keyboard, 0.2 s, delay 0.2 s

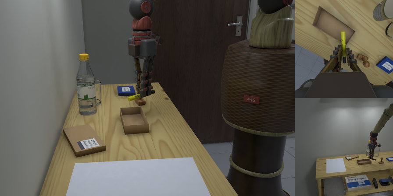R -17 279 941, 1 100 1, -71 0 71, 14. Camera 371, 0 31 95, 100 0 0

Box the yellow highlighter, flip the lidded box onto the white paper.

> a8 r1 s15 q12 x5
